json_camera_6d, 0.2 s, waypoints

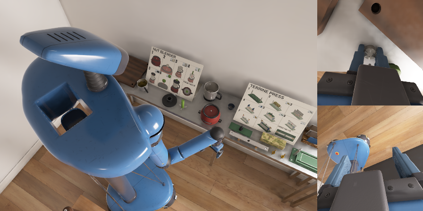R 317 266 1440, 6 53 85, 67 61 -43, 94. L -407 -192 1967, 6 53 85, 100 -3 -4, 27. Base. Camera 1549, -6 -53 -85
{"right": {"position": [0.317, 0.266, 1.440], "rotation": [0.742, -0.589, 0.320, 0.668, 0.609, -0.428], "gripper": 0.094}, "left": {"position": [-0.407, -0.192, 1.967], "rotation": [-0.004, -0.847, 0.532, 0.998, -0.033, -0.045], "gripper": 0.027}, "base": [0.000, 0.000, 0.000]}

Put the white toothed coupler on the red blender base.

{"right": {"position": [0.317, 0.266, 1.440], "rotation": [0.742, -0.589, 0.320, 0.668, 0.609, -0.428], "gripper": 0.094}, "left": {"position": [-0.407, -0.192, 1.966], "rotation": [-0.004, -0.847, 0.532, 0.998, -0.033, -0.045], "gripper": 0.000}, "base": [0.000, 0.000, 0.000]}
